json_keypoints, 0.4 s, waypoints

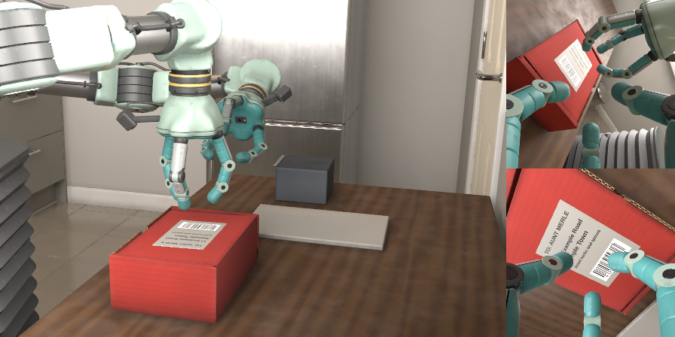R 543 -141 919, 0 0 -100, 25 97 0, 42, tips 0 -27 147, 23 14 147, -27 18 148. L 587 16 956, -25 -91 -34, -9 -33 94, 45, tips 0 31 147, 27 -15 147, -27 -15 147. Base. Camera 629 -1086 1205, 0 97 -25, 100 0 2
{"right": {"points": [542.8, -140.9, 1038.7, 535.6, -170.8, 918.7, 551.1, -111.1, 918.7], "thumb": [0.0, -27.3, 146.7], "index": [23.3, 13.6, 146.8], "middle": [-26.8, 18.0, 147.9]}, "left": {"points": [616.7, 125.1, 997.1, 584.2, 5.4, 987.0, 589.9, 26.9, 925.6], "thumb": [0.0, 30.6, 146.7], "index": [26.7, -15.2, 146.5], "middle": [-26.6, -15.1, 146.8]}, "base": [0.0, 0.0, 0.000]}

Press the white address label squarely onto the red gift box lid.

{"right": {"points": [516.9, -240.7, 1099.9, 509.5, -269.4, 979.9, 524.5, -211.7, 979.9], "thumb": [0.0, -27.4, 146.9], "index": [23.2, 13.5, 146.8], "middle": [-23.8, 13.6, 146.3]}, "left": {"points": [615.7, 123.9, 1011.3, 584.0, 4.0, 1001.2, 589.6, 25.9, 939.2], "thumb": [0.0, 30.5, 146.7], "index": [26.6, -15.0, 146.5]}, "base": [-0.1, -0.2, 0.000]}
